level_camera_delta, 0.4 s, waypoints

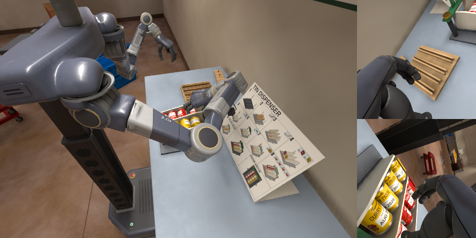R 55 544 624, -15 88 45, -98 -8 -17, 57, tips 15 11 125, 24 83 125, 6 82 125, -10 40 63, -21 39 59. L -95 477 1035, -1 100 0, -94 -1 34, 58, tips 15 -10 125, 24 -83 126, 6 -84 126, -10 -41 66, -21 -39 59. Base. Camera 720, -4 69 72, 100 5 0

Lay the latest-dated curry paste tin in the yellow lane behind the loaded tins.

R483498504497508502475t500513500i500487500m500487500r500500503l501499501 L500500500t500500500i500500500m500500500r500500500l500500500 B500500500
